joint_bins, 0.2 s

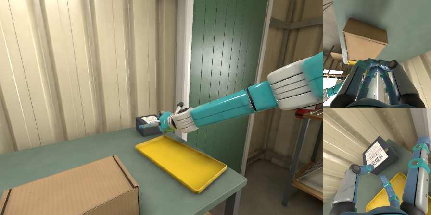R joints 52 50 -74 66 -15 -29 -73, 701 -395 88, 93 -7 -36, -36 2 -93, 24, tips 0 -19 123, 95 0 109, 0 18 123, -96 0 109. L joints 58 49 -53 103 79 -63 -52, 499 111 185, 23 -53 -82, 42 81 -41, 4, tips 0 9 124, 9 0 124, 0 -9 123, -9 0 123. Torso joints 537. Base. Head -33 15. Camera 155 -51 331, 81 -53 -25, -54 -84 0

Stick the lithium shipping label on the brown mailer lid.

131 115 130 101 123 142 131 49 128 128 128 128 128 128 128 128 128 128 128 128 128 128 128 128 128 128 128 8 128 128 128 128 128 128 128 128 128 128 128 128 128 128 128 128 128 128
